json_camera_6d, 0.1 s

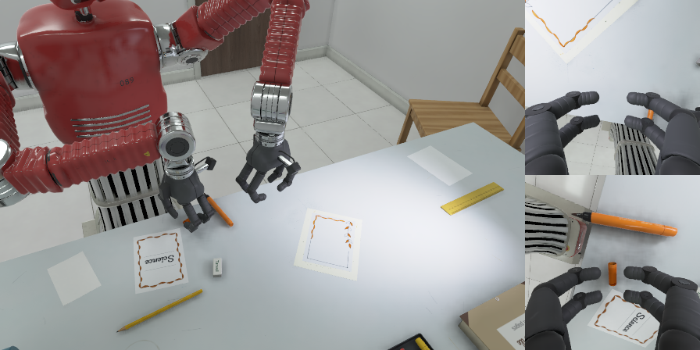R -175 102 869, -3 75 67, 73 47 -49, 28, tips 18 -22 130, 18 22 131, -18 23 131, -18 -22 131. L 10 37 866, -3 75 66, -80 38 -46, 34, tips 18 25 131, 18 -25 130, -18 -25 131, -18 25 131. Camera 675, 3 -75 -66
{"right": {"position": [-0.175, 0.102, 0.869], "rotation": [0.678, -0.474, 0.562, 0.734, 0.468, -0.491], "gripper": 0.028, "thumb": [0.018, -0.022, 0.130], "index": [0.018, 0.022, 0.131], "middle": [-0.018, 0.023, 0.131], "ring": [-0.018, -0.022, 0.131]}, "left": {"position": [0.010, 0.037, 0.866], "rotation": [0.597, 0.547, -0.587, -0.802, 0.376, -0.464], "gripper": 0.034, "thumb": [0.018, 0.025, 0.131], "index": [0.018, -0.025, 0.130], "middle": [-0.018, -0.025, 0.131], "ring": [-0.018, 0.025, 0.131]}}

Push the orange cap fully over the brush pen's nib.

{"right": {"position": [-0.176, 0.113, 0.877], "rotation": [0.680, -0.475, 0.558, 0.732, 0.467, -0.496], "gripper": 0.022, "thumb": [0.018, -0.020, 0.130], "index": [0.018, 0.020, 0.131], "middle": [-0.018, 0.021, 0.131], "ring": [-0.018, -0.020, 0.131]}, "left": {"position": [0.010, 0.037, 0.866], "rotation": [0.597, 0.547, -0.587, -0.802, 0.376, -0.464], "gripper": 0.034, "thumb": [0.018, 0.025, 0.131], "index": [0.018, -0.025, 0.130], "middle": [-0.018, -0.025, 0.131], "ring": [-0.018, 0.025, 0.131]}}
